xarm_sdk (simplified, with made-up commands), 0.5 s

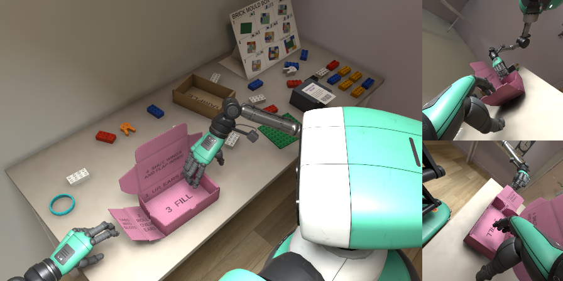R 465 -118 86, -1 -4 -100, -1 100 -4, 96, tips 15 -12 123, 21 106 124, 4 106 125, -12 106 122, -28 104 102. L 478 237 78, 8 -70 -71, -8 71 -70, 61, tips 15 -9 125, 24 -85 125, 6 -85 125, -10 -40 66, -22 -39 59. Base. Camera 8 378 945, 46 -51 -73, -70 -71 5
right.set_servo_cartesian([464.6, -117.8, 85.8, -177.6, -0.6, -179.7])
right.set_gripper_position(850)
right.move_thumb(15.0, -12.4, 122.9)
right.move_index(21.2, 105.7, 124.2)
right.move_middle(3.6, 106.3, 125.2)
right.move_ring(-12.3, 106.5, 121.8)
right.move_little(-28.1, 104.2, 102.3)
left.set_servo_cartesian([477.6, 236.7, 77.8, -135.3, 0.0, -173.8])
left.set_gripper_position(542)
left.move_thumb(15.3, -9.1, 124.6)
left.move_index(23.7, -85.3, 125.4)
left.move_middle(6.4, -85.3, 125.3)
left.move_ring(-9.9, -40.1, 65.7)
left.move_little(-21.5, -38.9, 59.4)
base.move(0.0, 0.0, 0.0)

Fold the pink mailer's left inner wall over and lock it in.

right.set_servo_cartesian([462.9, -118.8, 86.4, -177.6, -0.7, -179.7])
right.move_thumb(14.8, -11.9, 122.9)
right.move_index(21.7, 105.7, 124.2)
right.move_ring(-12.3, 101.5, 122.2)
right.move_little(-28.2, 103.3, 102.8)
left.set_servo_cartesian([475.6, 236.8, 78.7, -135.3, 0.0, -173.8])
left.set_gripper_position(556)
left.move_thumb(15.4, -7.9, 124.6)
left.move_index(23.7, -85.8, 125.4)
left.move_middle(6.3, -85.8, 125.3)
left.move_ring(-10.7, -40.1, 65.9)
left.move_little(-21.3, -39.0, 59.6)
